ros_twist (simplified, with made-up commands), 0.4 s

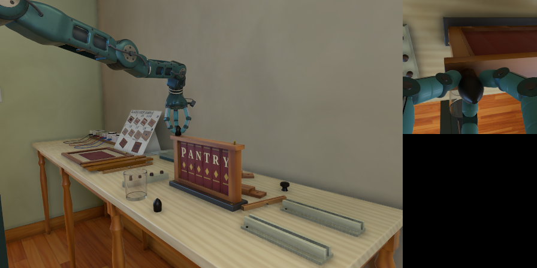R 379 529 237, 7 -22 -97, 28 -93 23, 23, tips 0 -20 152, 18 10 152, -16 9 151. Base. Camera 600 -591 364, -11 99 -13, 99 11 -2

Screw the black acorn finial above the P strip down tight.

twist: {linear: {x: 0.003, y: 0.001, z: 0.000}, angular: {x: -0.01, y: 0.02, z: -1.30}}
gripper: {position: 0.008}
thumb: {thumb_x: 0.000, thumb_y: 0.000, thumb_z: 0.000}
index: {index_x: 0.000, index_y: 0.000, index_z: 0.000}
middle: {middle_x: 0.000, middle_y: 0.000, middle_z: 0.000}
cmd_vel: {linear: {x: 0.000, y: 0.000}, angular: {z: 0.000}}
